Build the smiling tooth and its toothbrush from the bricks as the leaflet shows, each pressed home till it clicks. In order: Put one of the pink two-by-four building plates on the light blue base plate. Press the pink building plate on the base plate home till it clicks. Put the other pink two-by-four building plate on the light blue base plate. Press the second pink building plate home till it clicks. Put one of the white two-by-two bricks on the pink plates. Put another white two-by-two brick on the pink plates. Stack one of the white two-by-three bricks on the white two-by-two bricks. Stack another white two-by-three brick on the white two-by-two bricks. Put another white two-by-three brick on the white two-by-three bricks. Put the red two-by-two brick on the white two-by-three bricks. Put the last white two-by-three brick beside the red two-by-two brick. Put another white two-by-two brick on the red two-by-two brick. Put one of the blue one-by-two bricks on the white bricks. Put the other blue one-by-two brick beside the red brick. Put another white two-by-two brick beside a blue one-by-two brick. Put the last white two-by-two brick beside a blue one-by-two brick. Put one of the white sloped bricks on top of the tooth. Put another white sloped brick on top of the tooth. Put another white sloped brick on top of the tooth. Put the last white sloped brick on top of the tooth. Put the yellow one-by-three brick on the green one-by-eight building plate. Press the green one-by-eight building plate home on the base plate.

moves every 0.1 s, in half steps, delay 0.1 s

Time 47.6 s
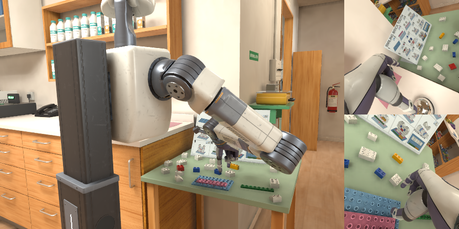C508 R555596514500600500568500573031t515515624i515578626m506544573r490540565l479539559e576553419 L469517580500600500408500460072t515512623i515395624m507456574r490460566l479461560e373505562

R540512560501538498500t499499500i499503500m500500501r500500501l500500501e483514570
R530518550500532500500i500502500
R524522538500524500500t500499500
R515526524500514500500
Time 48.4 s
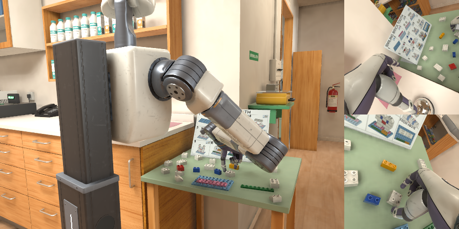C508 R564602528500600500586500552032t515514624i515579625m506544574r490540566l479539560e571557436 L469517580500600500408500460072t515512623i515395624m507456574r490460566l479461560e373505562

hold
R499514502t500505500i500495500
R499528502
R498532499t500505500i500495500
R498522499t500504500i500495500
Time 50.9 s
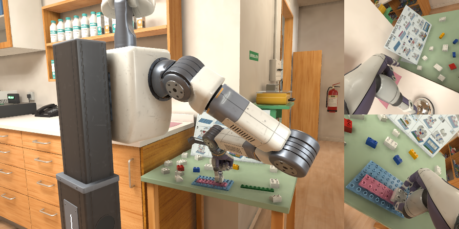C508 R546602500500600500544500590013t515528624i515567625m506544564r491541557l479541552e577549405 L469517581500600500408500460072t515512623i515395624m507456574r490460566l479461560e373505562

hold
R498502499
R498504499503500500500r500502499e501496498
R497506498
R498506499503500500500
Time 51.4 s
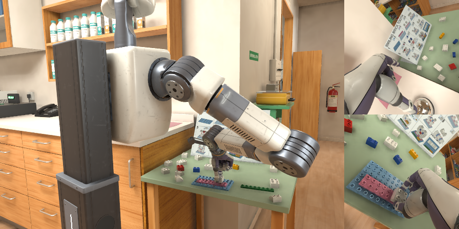C508 R546603500500600500544500590013t515528624i515567625m506545562r490542556l478542551e577549405 L469517580500600500408500460072t515512623i515395624m507456574r490460566l479461560e373505562

R498508499
R500508500
R502508501
R502512501
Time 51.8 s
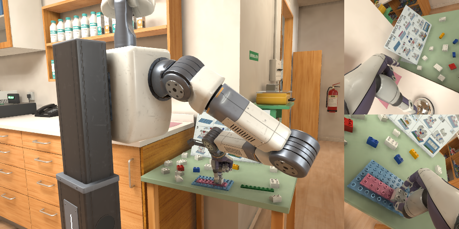C508 R546604500500600502544499590013t515528624i515567625m506545562r490543556l478542551e577549405 L469517580500600500408500460072t515512623i515395624m507456574r490460566l479461560e373505562

R500518500
R500522500
R500524500
hold
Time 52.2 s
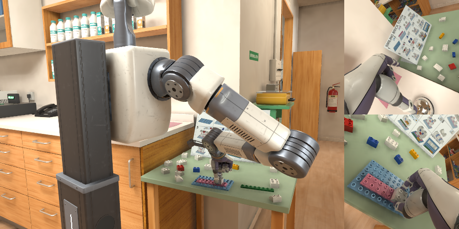C508 R546604500500600502544498590013t515527624i515567625m506545562r490543556l478542551e577549404 L468517580500600500408500460072t515512623i515395624m507456574r490460566l479461560e373505562

R503520500
R503512500
R503508500
hold
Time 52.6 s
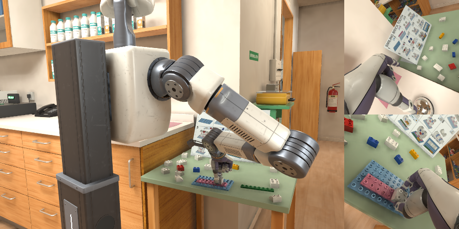C508 R546604500500600502544498590013t514528624i515567625m506545562r490543556l478542551e577549404 L468517580500600500408500460072t515512623i515395624m507456574r490460566l479461560e373505562

R501508498
hold
hold
R502500501
R502492501500502500500
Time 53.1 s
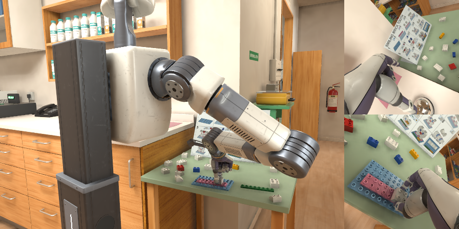C508 R546604500500600502544498590013t515528624i515567625m506545562r490543556l478542551e577549404 L468517580500600500408500460072t515512623i515395624m507456574r490460566l479461560e373505562

hold
R502496501
R500504500
R500508500
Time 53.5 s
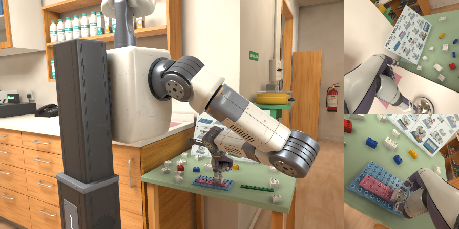C508 R546603500500600502545498589013t515528624i515567625m506545562r490543556l478542551e577549405 L469517580500600500408500460072t515512623i515395624m507456574r490460566l479461560e373505562

R500514500
R502516501
R500520500
R501524498
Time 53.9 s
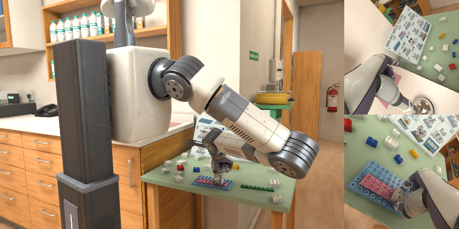C508 R546604500500600502545498589013t515528624i515567625m506545562r490543556l478542551e577550404 L468517580500600500408500460072t515512623i515395624m507456574r490460566l479461560e373505562

hold
hold
R501510498
R501502498
hold
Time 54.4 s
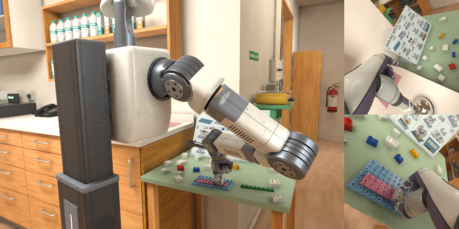C508 R546605500500600503545498589013t515528624i515567625m506545562r490543556l478542551e576550404 L468517580500600500408500460072t515512623i515395624m507456574r490460566l479461560e373505562

R500502500
hold
hold
hold
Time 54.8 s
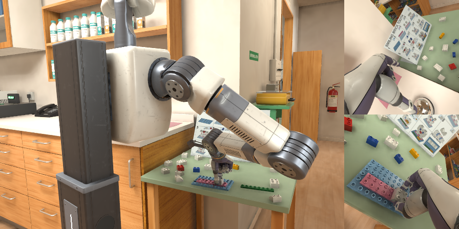C508 R546605500500600502545498589013t515528624i515567625m506545562r490543556l478542551e576550404 L469517580500600500408500460072t515512623i515395624m507456574r490460566l479461560e373505562

R500500500t502522493i503476492 L518510503500488500500t500489501i500517501
Rt500501500i500500501 L535522507500472500500
R500498500t500498500i500502500 L561538509500454500500t500487501i500515501
R500494500t500496500i501504500 L579550512500442500500t500488500i500513500
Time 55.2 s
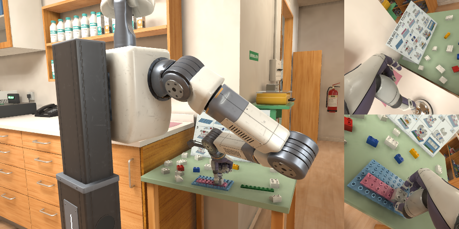C508 R546605500500600502545498589016t515526624i514569626m506545562r490543556l478542551e576550404 L473519581500600500413500450054t515502624i515410625m507456574r490460566l479461560e376508565

R502474501t501490499i501509499m500499503r500499502l500499501 L595564514500430500500t500487500i500512500
R501452508t500489500i500510500m500499507r500497503l500499504e515484514 L606574515502422501500t500487500i500506500
R499434542500498500500t500493500i500505500m500498507r500499505l500499503e518490549 L611584516502418501500t500494500
R495434579498494499500t500498501m500499507r500499503l501499505e514500588 L611590516502418501500t501490500i501511499m500500499r500500499l500500499e657542521
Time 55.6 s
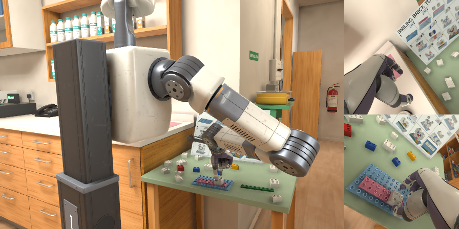C508 R546599501500600502545498589029t515517624i515578625m506543567r490541558l478540553e577549405 L491532584500600499445499417034t515488624i515421625m507456574r490460566l479461560e399518574

R491448621498492499500i500498500m500500505r500500502l500500503e502512624 L606598515500418500500t500498500i500503500m499500500l500500499e643514513
R490468643497492500500t500501500m500501504r500501504l500500503e489512640 L601600516502422501500t500497500l500500501e630486510
R488490652499492502500t500501500r500500504l500500502e478512642 L594604516502428501500m500500501l500500501e624484498
R488504652500490500500e470506635 L589608515503430500500e626508482
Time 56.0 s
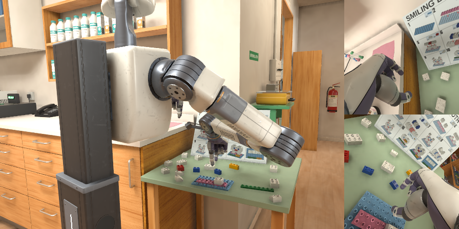C508 R544590524500600501540499591029t515516624i515577625m506543573r490541562l478540557e578550426 L511550587500600499494499400028t515484624i516425625m506456574r490460566l479461559e427522577

R489526640500490500500m500500501 L582614514501436498500e618536466
R491540621500492500500r500499501l501500501 L576620512501442498500e611552453
R494552581r500499501 L563626510500450500500e595556447
R496554542501498498500 L554628505500458500500e585552444
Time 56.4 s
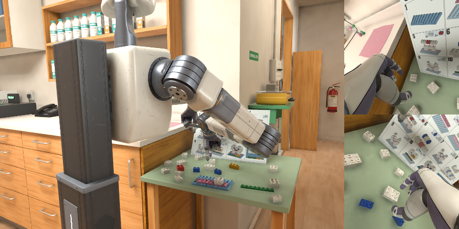C508 R542595549500600499535501594028t515517624i515577625m506543574r490541565l479540559e572551450 L526572590500600500535500406028t515483624i515424625m506456574r490460566l478461560e450527572

R500540513r500500501l500499501 L538622503500470500500
L526612502501482498500
L512592501501490498500
L504570501
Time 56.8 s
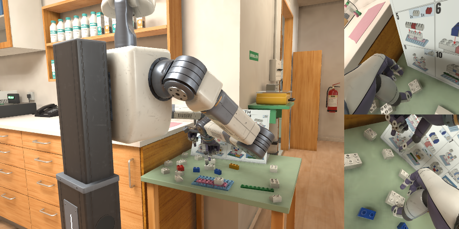C508 R542601553500600500535500594028t515517624i515577625m506543574r490540566l479539560e568553453 L533594591499600500552500414028t515483624i515424625m506456574r490460566l478461560e464536562

L500538500
hold
hold
L500500500
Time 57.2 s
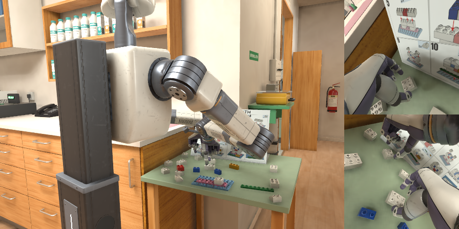C508 R542601553500600500535500594028t515517624i515577625m506543574r490540566l479539560e568553453 L533601591500600500553500415028t515483624i515424625m506456574r490460566l478461560e465540559

hold
R500506500 L500506500
R500514500 L498512499498500499500
R500522500 L498520499
R499526502 L498524499
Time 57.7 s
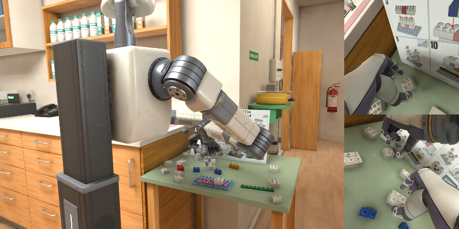C508 R542603552500600500535500594028t515517624i515577625m506543574r490540566l479539560e568553453 L533603591500600500553500415028t515483624i515424625m506456574r490460566l478461560e465540559

R499524502 L500524500
R500520500 L500520500
R500512500 L500512500
hold
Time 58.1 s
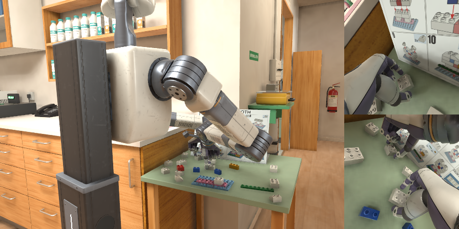C508 R542607553500600500535500594028t515517624i515577625m506543574r490540566l479539560e566555453 L533607591500600500553499415028t515483624i515424625m506456574r490460566l478461560e466542557

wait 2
L500502500500498500500t500494500i500505500
L500504500502498501500
hold
Lt500495500i500505500
